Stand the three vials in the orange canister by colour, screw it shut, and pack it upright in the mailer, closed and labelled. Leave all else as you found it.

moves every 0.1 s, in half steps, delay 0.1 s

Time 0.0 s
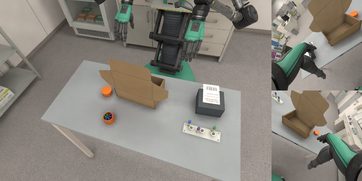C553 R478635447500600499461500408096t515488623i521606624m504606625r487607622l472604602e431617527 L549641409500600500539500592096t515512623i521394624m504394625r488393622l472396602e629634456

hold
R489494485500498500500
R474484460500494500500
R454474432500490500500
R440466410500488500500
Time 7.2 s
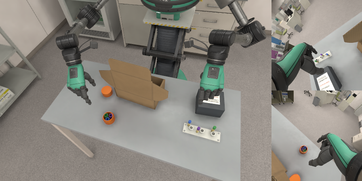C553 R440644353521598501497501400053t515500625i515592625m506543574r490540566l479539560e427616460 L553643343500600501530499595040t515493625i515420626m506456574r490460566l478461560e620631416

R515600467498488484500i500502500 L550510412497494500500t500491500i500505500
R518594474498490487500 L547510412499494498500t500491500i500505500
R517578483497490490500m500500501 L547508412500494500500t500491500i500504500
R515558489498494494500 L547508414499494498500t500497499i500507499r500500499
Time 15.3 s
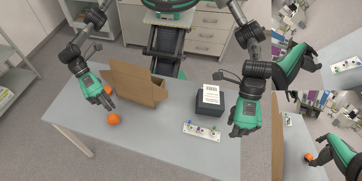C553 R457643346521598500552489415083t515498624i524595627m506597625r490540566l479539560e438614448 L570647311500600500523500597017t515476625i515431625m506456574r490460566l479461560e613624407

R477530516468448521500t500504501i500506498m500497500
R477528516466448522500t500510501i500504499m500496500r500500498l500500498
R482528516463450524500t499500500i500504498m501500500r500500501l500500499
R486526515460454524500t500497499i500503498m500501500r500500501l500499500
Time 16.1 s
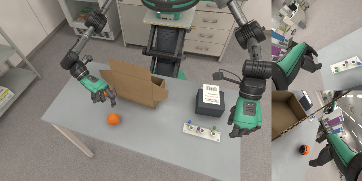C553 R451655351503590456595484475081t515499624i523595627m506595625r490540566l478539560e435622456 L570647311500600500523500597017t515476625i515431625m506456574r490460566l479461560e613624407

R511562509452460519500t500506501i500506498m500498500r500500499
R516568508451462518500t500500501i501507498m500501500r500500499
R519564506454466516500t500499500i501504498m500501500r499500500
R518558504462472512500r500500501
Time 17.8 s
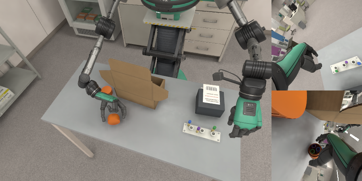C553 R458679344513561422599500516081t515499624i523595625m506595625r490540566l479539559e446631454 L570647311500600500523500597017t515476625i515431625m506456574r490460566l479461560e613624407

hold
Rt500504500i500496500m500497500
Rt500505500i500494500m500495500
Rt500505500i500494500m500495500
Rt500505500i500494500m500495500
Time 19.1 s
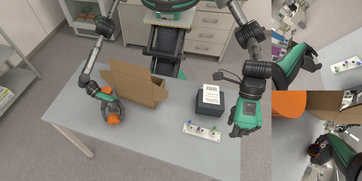C553 R457679344512561422599500516054t515511624i524580625m506580625r490540566l479539559e446631454 L570647311500600500523500597017t515476625i515431625m506456574r490460566l479461560e613624407

Rm500499500
Rt501513499i500494500m500496499r500500499l500500499
Rt501526497i499488499m500491498r500500497l500500497
Rt502534493i499484498m500486496l501500497
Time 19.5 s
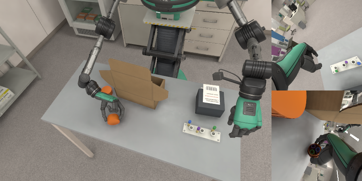C553 R457679344512561422599500516052t515511624i524579625m506578625r490540565l478539559e446631454 L570647311500600500523500597017t515476625i515431625m506456574r490460566l479461560e613624407

Rm500485495r500500497
Rt502533492i498482497m500483495r500500497l501501498
Rt502532493l501501498
Rr500500497l500500498
Rr500500497l500500498
hold
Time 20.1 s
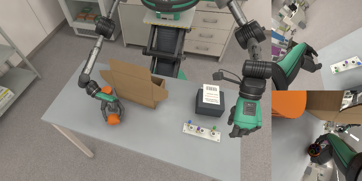C553 R457679344512562422599500516050t515513625i524578625m507578625r490540561l479540555e446631454 L570647311500600500523500597017t515476625i515431625m506456574r490460566l479461560e613624407

Rr500501497l500501498
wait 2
Rr499501499l500501499
R500496500
R500484500
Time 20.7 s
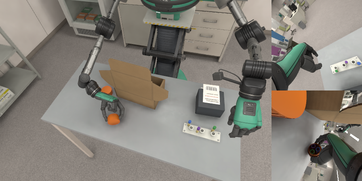C553 R457679344512562422599500516050t515513625i524578625m507578625r490541557l478541552e446631454 L570647311500600500523500597017t515476625i515431625m506456574r490460566l479461560e613624407

R500470500r500502499
R500462500
R500464500e482492506
R500476500e487492502
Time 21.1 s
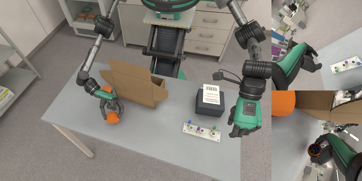C553 R458674344512562422599500516050t515513625i524578625m507578625r490543556l478542551e444631455 L570647311500600500523500597017t515476625i515431625m506456574r490460566l479461560e613624407

Re494496502
hold
hold
R473490514513500493500
R445482533525502487500
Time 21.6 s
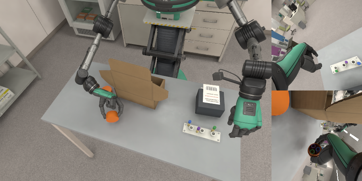C553 R457672344512562422599500516050t515513625i524578625m507578625r490543556l478542551e443630456 L570647311500600500523500597017t515476625i515431625m506456574r490460566l479461560e613624407

R417472550534506483500
R412472559539510479500
R410466567539514479500
R418466574539518482500
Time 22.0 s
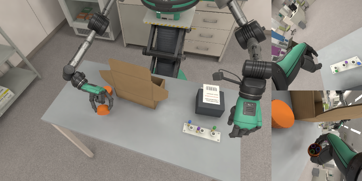C553 R444668353517575436598486511050t515513625i524578625m507578625r490543556l478542551e437625456 L570647311500600500523500597017t515476625i515431625m506456574r490460566l479461560e613624407

R429466583537522486500
R439466590532526489500
R453468598527530493500e440514612
R469466604524534495500
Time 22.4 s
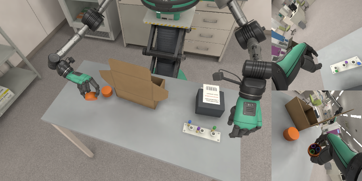C553 R429662370518587454597476491050t515513625i524578625m507578625r490543556l478542551e428624467 L570647311500600500523500597017t515476625i515431625m506456574r490460566l479461560e613624407

R492464605525540497500
R512462602528544497500
R537466589531544492500
R557472572535544487500
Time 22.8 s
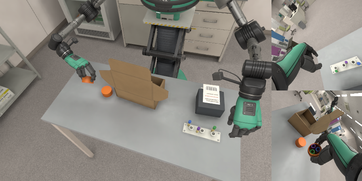C553 R426656391508594466590478461050t515513625i524578625m507578625r490543556l478542551e417624494 L570647311500600500523500597017t515476625i515431625m506456574r490460566l479461560e613624407

R574476555537542483500
R585480542539542482500
R595484530538540480500
R604488521535542480500t503533492
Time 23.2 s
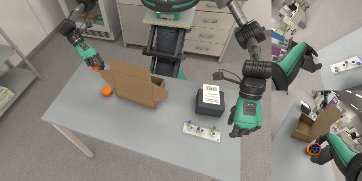C553 R440651404510599487572484432050t515513625i524578625m507578625r490543556l478542551e414617507 L570647311500600500523500597017t515476625i515431625m506456574r490460566l479461560e613624407

R611490511533542481500
R614492501529542482500
R615494491524540485500
R615496486521540488500
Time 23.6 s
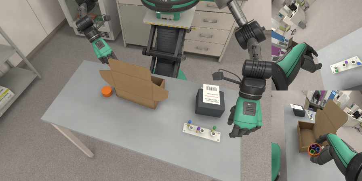C553 R462649408522597505548494412050t515513624i524578625m507578625r490543556l478542551e414618505 L570647311500600500523500597017t515476625i515431625m506456574r490460566l479461560e613624407

R615496479516538488500
R615498474513538491500
R613502473511536492500
R613506475507538493500
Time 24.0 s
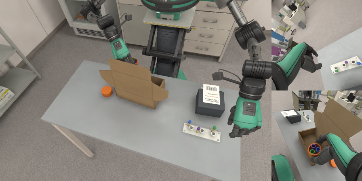C553 R485649404531595509523502403050t515513624i524578625m507578625r490543556l478542551e420628492 L570647311500600500523500597017t515476625i515431625m506456574r490460566l479461560e613624407

R614510480504538492500
R614514484500538493500
R613522490495540494500
R612530498490542493500
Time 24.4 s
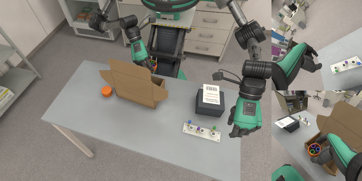C553 R508650399538592504497505400050t515513624i524578625m507578625r490543556l478542551e434638478 L570647311500600500523500597017t515476625i515431625m506456574r490460566l479461560e613624407

R611538507484544492500
R606546510481544491500e593550507
R598556499482548488500e595544513
R584566484484552484500e599538515
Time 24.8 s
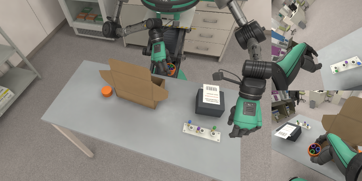C553 R530657398542589484468498405050t515513624i524578625m507578625r490543556l478542551e452649475 L570647311500600500523500597017t515476625i515431625m506456574r490460566l479461560e613624407

R566574465489552481500e597530514
R549574452492550479500e590520509
R529564447496542478500e573508502
R514550455499532481500e552502497
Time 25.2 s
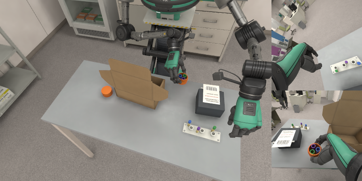C553 R544670391543582462437497423050t515513624i524578625m507578625r490543556l478542551e472655477 L570647311500600500523500597017t515476625i515431625m506456574r490460566l479461560e613624407

R502530472500520490500
hold
hold
hold
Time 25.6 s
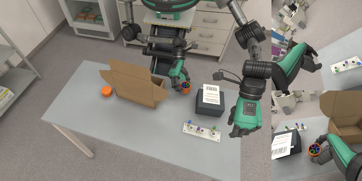C553 R547677384543578454426502433050t515513624i524578625m507578625r490543556l478542551e479656476 L570647311500600500523500597017t515476625i515431625m506456574r490460566l479461560e613624407

hold
hold
R500512500
R500522500
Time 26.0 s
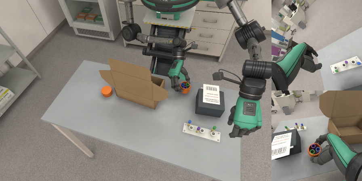C553 R546677384543578454426502433050t515513624i524578625m507578625r490543556l478542551e479656476 L570647311500600500523500597017t515476625i515431625m506456574r490460566l479461560e613624407

R498524501
R500518500
hold
R501504502
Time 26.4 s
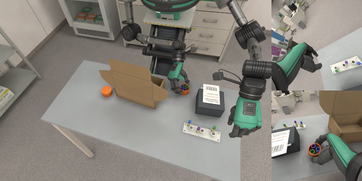C553 R546681384543578454426502433050t516513624i524579625m507578625r490543556l478542551e479656477 L570647311500600500523500597017t515476625i515431625m506456574r490460566l479461560e613624407

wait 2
Rt501517498i499491499m499492499
Rt499500500i500499500m500499500
Rt500499500i500501500m500501500
Rt500499500i500502500m500502500
Rt500499500i500502500m500502500
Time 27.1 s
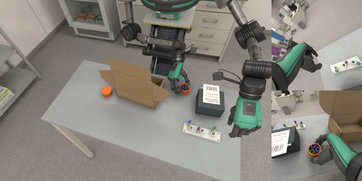C553 R546681384543578454426502433054t516511625i524580625m507579625r490543556l478542551e479656477 L570647311500600500523500597017t515476625i515431625m506456574r490460566l479461560e613624407

Rt500498500i500503500m500503500
Rt499492500i500508500m500508500r500499504l500499502
Rt499491500i500509500m500513500l501497503
Rt499494500m500513500r500498507l501498505
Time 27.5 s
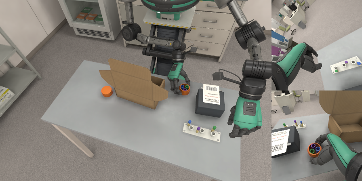C553 R546682384543578454426502433064t516507625i524586626m507585625r490542558l478541552e479656477 L570647311500600500523500597017t515476625i515431625m506456574r490460566l479461560e613624407

Rm500510500l500499503
Rm499506499r500500503l500500502
Rm499502499r500500502l500500502
Rm499499500r500500502l501499502
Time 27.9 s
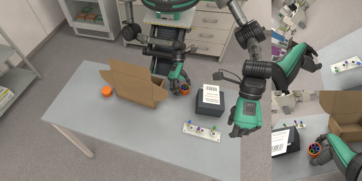C553 R546682384543578454426502433076t515502625i524591625m506597625r490541563l478539556e479656477 L570647311500600500523500597017t515476625i515431625m506456574r490460566l479461560e613624407

Rm500495501l501500502
R495484504r500500502l500500502
R488456511m500495500r500499501
R476424515502496503500e478498494
R461400514505488511500e468492479
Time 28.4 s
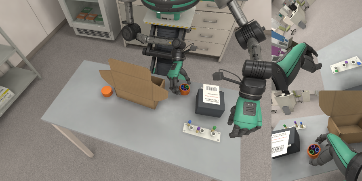C553 R545678385543578454426502433074t515502625i524591625m506592625r490541566l478539559e478656478 L570647311500600500523500597017t515476625i515431625m506456574r490460566l479461560e613624407

R437398511507482517500e452486475
R412410514510478520500e434484484
R391430520510476520500e416482496
R380444525510476520500e405480509
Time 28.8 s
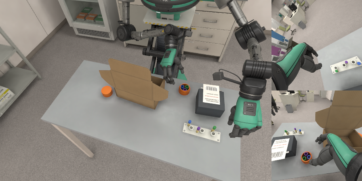C553 R534660389540584462433499426073t515502625i524591625m506591625r490540566l478539559e469654474 L570647311500600500523500597017t515476625i515431625m506456574r490460566l479461560e613624407

R375456528508478519500e402476521
R373462530509480516500e400470533
R373470530509482516500e403464543
R373474530507482517500e404458552
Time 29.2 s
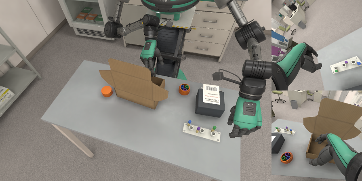C553 R509651395534590473446496416073t515502625i524591625m506591625r490540566l478539559e450650479 L570647311500600500523500597017t515476625i515431625m506456574r490460566l479461560e613624407

R372478528507482517500e406450561
R371480526507482517500
R370482525507482517500
R370488522509482516500
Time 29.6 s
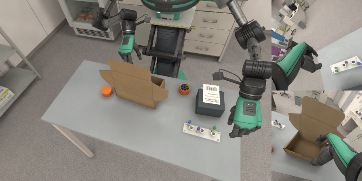C553 R484646401526595482457494410073t515502625i524591625m506591625r490540566l478539559e431640491 L570647311500600500523500597017t515476625i515431625m506456574r490460566l479461560e613624407

R370490518507480517500
R368492511508478519500
R372498504510476520500
R377502493511476522500
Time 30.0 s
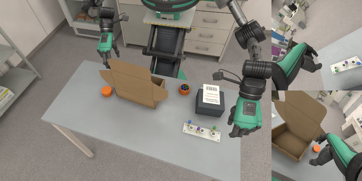C553 R457645405516598490471495404073t515502625i524591625m506591625r490540566l478539559e418625506 L570647311500600500523500597017t515476625i515431625m506456574r490460566l479461560e613624407

R395504484510478520500
R420506478507480517500
R451506483505486514500
R479504491
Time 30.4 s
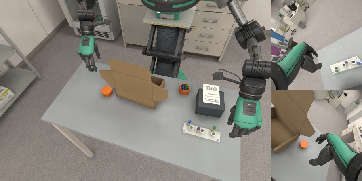C553 R436646403503600499487499401073t515502625i524591625m506591625r490540566l478539559e413616508 L570647311500600500523500597017t515476625i515431625m506456574r490460566l479461560e613624407

hold
hold
hold
B496501498
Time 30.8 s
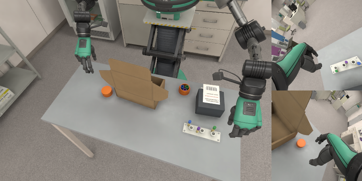C553 R433646402500600500490500400073t515502625i524591625m506591625r490540566l478539559e413616507 L570647311500600500523500597017t515476625i515431625m506456574r490460566l479461560e613624407

B484503493
B468507486
B454510481
B447511478
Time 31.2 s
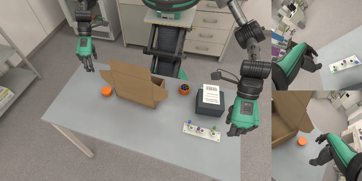C553 R433648408500600501488501401073t515502625i524591625m506591625r490540566l478539559e417617514 L569649314500600501525499597017t515476625i515431625m506456574r490460566l479461560e614624410

B447511478
B455509481
B470507487
hold
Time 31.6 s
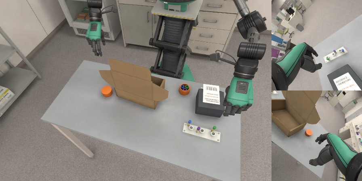C553 R442646434500600499482499402073t515502625i524591625m506591625r490540566l478539559e430616539 L571646332500600500530500595017t515476625i515431625m506456574r490460566l479461560e621624423

hold
hold
hold
hold
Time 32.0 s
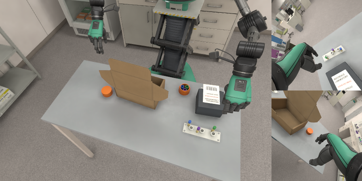C553 R442647436500600500481500402073t515502625i524591625m506591625r490540566l478539559e432616542 L571648333500600500531500595017t515476625i515431625m506456574r490460566l479461560e622624425

hold
hold
hold
hold
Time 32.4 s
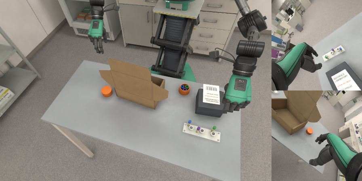C553 R442646437500600500481500402073t515502625i524591625m506591625r490540566l478539559e432616542 L571647334500600500531500595017t515476625i515431625m506456574r490460566l479461560e622624425

hold
L497502500500498500500
L483516493500488500500
L464536484500476500500
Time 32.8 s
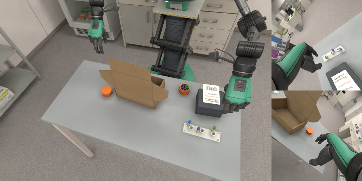C553 R442646436500600500481500402073t515502625i524591625m506591625r490540566l478539559e432616542 L571647333500600500531500595017t515476625i515431625m506456574r490460566l479461560e622624425

L450550479500468500500
L445554475499464498500
L445552475497464500500
L448552476497464500500
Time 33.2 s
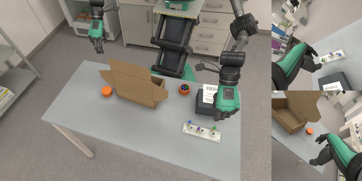C553 R442647436500600500481500402073t515502625i524591625m506591625r490540566l478539559e432616542 L562656330500600501512499599017t515476625i515431625m506456574r490460566l479461560e611626423

L455546478497466500500
L462538481499472498500
L476522490499484498500
L490508497
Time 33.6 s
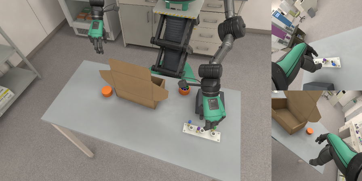C553 R442646436500600500481500402073t515502625i524591625m506591625r490540566l478539559e432616542 L553666325500600500489500599017t515476625i515431625m506456574r490460566l479461560e597625421

hold
L503500500
hold
hold
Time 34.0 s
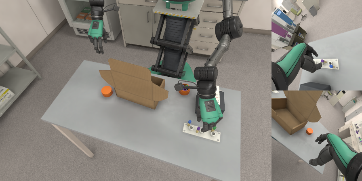C553 R442646436500600500481500402073t515502625i524591625m506591625r490540566l478539559e432616542 L551667325500600500486500599017t515476625i515431625m506456574r490460566l479461560e595625421

L498518501
L497536502
L496542505
L497528502
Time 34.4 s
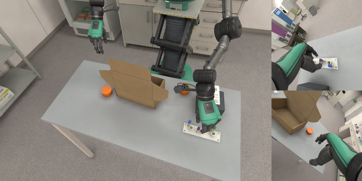C553 R442646436500600500481500402073t515502625i524591625m506591625r490540566l478539559e432616542 L551671325500600500486500599017t515476625i515431625m506456574r490460566l479461560e595626421

L498514501
L500504500
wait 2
Lt500493500i500504500
hold
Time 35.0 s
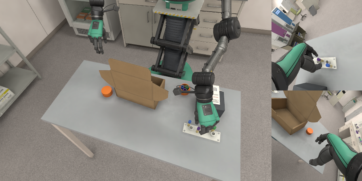C553 R442646436500600500481500402073t515502625i524591625m506591625r490540566l478539559e432616542 L551674325500600500486500599017t515476625i515431625m506456574r490460566l479461560e594627422

Li500505500
Lt500495500i500505500
Lt500495500i501505500
Lt500495500i501505500
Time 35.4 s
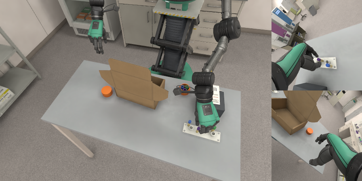C553 R442646436500600500481500402073t515502625i524591625m506591625r490540566l478539559e432616542 L551674325500600500486500599007t515469625i515436625m506457574r490460566l479461560e594627422

Lt500495500i501505500
Lt500495500i500505500
Lt500497499i500502499
Lt501493497i501506497m500500499r500500498l500500499
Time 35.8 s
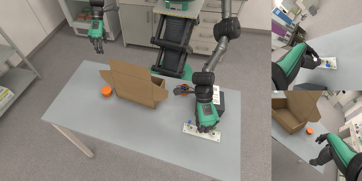C553 R442646436500600500481500402073t515502625i524591625m506591625r490540566l478539559e432616542 L551674325500600500486500599001t515464625i516440626m506456574r490460566l479461560e594627422

Lt501489496i502510496m500500497r500500497l501500497
Lt501489496i502511496
Lm500500497r500500497
Lm500500497r500500497l501499497
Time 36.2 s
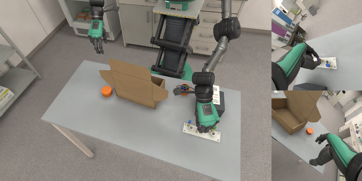C553 R442646436500600500481500402073t515502625i524591625m506591625r490540566l478539559e432616542 L551674325500600500486500599000t515463624i516441625m506456572r490460564l479461557e594627422

Lm500500497
Lm500500497r500500497
Lm500500497r500500497l500500498
hold
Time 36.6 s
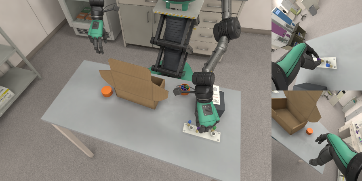C553 R442646436500600500481500402073t515502625i524591625m506591625r490540566l478539559e432616542 L551674325500600500486500599000t515463624i516441625m506456568r490460560l479460554e594627422

Lm500500497r500499497l500500498
hold
L500490500m500500497l500499498
L500472500
L500448507m500499498r499499499
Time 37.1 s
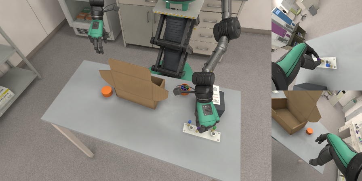C553 R442646436500600500481500402073t515502625i524591625m506591625r490540566l478539559e432616542 L551674325500600500486500599000t515463624i516441625m506456565r490459557l479460552e594627422

L501426522
L497424544
L489436570r500498499l500499500
L479458591e538528522
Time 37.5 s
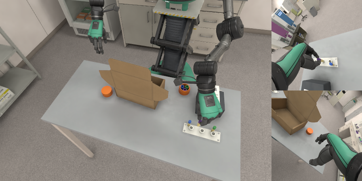C553 R442646436500600500481500402073t515502625i524591625m506591625r490540566l478539559e432616542 L551661329500600499486501599000t515463624i516441625m506455563r490458556l478459551e598627422

L478478602e537532528
L480494606e533534533
L484506608503500500500e530536535
L490514609
